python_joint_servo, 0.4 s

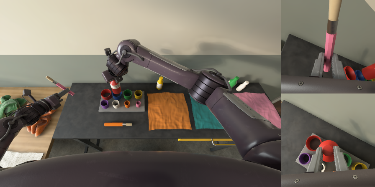R joints 65 1 -70 74 -68 -44 106, 552 148 1052, 41 28 -87, 56 -83 0, 22. L joints -28 43 19 96 -28 11 -109, 507 421 992, 88 -31 -37, -8 -84 53, 15. Torso joints 871. Base. Head 0 57. Camera 125 4 1568, 54 0 -84, 0 -100 0
right.servo_j([1.129, 0.022, -1.217, 1.291, -1.182, -0.761, 1.855])
right.gripper.move(0.022)
left.servo_j([-0.491, 0.752, 0.335, 1.675, -0.494, 0.192, -1.902])
left.gripper.move(0.015)
torso.move(0.871)
base.move(0.000, 0.000, 0.000)
head.move(0.000, 1.002)

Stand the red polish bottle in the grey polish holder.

right.servo_j([1.148, -0.100, -1.239, 1.148, -1.127, -0.760, 1.807])
right.gripper.move(0.017)
left.servo_j([-0.525, 0.799, 0.298, 1.677, -0.407, 0.232, -2.163])
left.gripper.move(0.009)
torso.move(0.872)
head.move(0.001, 1.001)
